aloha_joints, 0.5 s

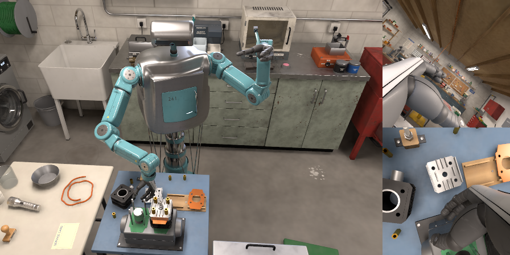R joints 48 38 -56 84 48 -92 -63, 466 -332 886, 11 -71 -69, -10 68 -72, 40, tips 15 20 124, 21 74 126, 4 75 125. L joints 75 22 -4 108 56 -69 85, 512 152 1552, 27 -96 5, -92 -28 -27, 96, tips 15 12 123, 21 -106 124, 4 -106 125. Torso joints 393. Base. Camera 1383 -418 2015, -73 28 -62, 36 93 0
[1.304, 0.383, -0.078, 1.878, 0.971, -1.197, 1.491, 1.00, 0.015, 0.012, 0.123, 0.021, -0.106, 0.124, 0.004, -0.106, 0.125, 0.843, 0.662, -0.984, 1.466, 0.830, -1.609, -1.092, 0.41, 0.015, 0.020, 0.124, 0.021, 0.074, 0.126, 0.004, 0.075, 0.125, 0.393, 0.000, 0.000, 0.000]

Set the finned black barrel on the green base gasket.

[1.304, 0.383, -0.078, 1.878, 0.971, -1.197, 1.492, 1.00, 0.015, 0.012, 0.123, 0.021, -0.106, 0.124, 0.004, -0.106, 0.125, 0.808, 0.677, -0.863, 1.403, 0.889, -1.611, -0.852, 0.41, 0.015, 0.020, 0.124, 0.021, 0.074, 0.126, 0.004, 0.075, 0.125, 0.393, 0.000, 0.000, 0.000]
